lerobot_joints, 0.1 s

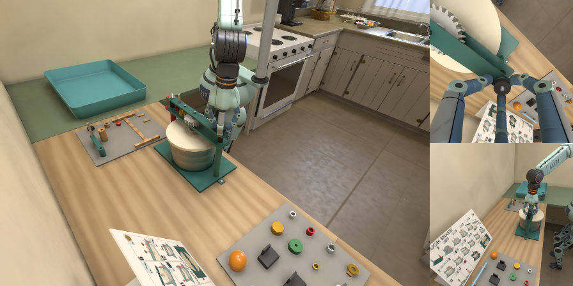R joints -46 38 77 -4 61 -52, 406 428 244, 0 0 -100, -18 98 0, 35, tips 0 -26 147, 23 13 147, -22 13 146. Torso joints 306. Base. Camera 828 818 661, -55 -53 -64, -74 67 7
{"j1.pos": -46.5, "j2.pos": 38.0, "j3.pos": 76.8, "j4.pos": -4.3, "j5.pos": 61.4, "j6.pos": -51.7, "grip.pos": 25, "thumb_x.pos": 0.0, "thumb_y.pos": -26.0, "thumb_z.pos": 146.9, "index_x.pos": 22.5, "index_y.pos": 12.7, "index_z.pos": 146.5, "middle_x.pos": -21.9, "middle_y.pos": 12.6, "middle_z.pos": 146.2, "t1.pos": 306.3, "forward.pos": 0.0, "left.pos": 0.0, "turn_left.pos": 0.0}

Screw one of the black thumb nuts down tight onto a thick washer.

{"j1.pos": -46.4, "j2.pos": 38.0, "j3.pos": 76.8, "j4.pos": -4.3, "j5.pos": 61.4, "j6.pos": -51.4, "grip.pos": 19, "thumb_x.pos": 0.0, "thumb_y.pos": -20.1, "thumb_z.pos": 146.9, "index_x.pos": 18.5, "index_y.pos": 10.7, "index_z.pos": 146.5, "middle_x.pos": -17.9, "middle_y.pos": 10.5, "middle_z.pos": 146.2, "t1.pos": 306.3, "forward.pos": 0.1, "left.pos": -0.1, "turn_left.pos": 0.0}
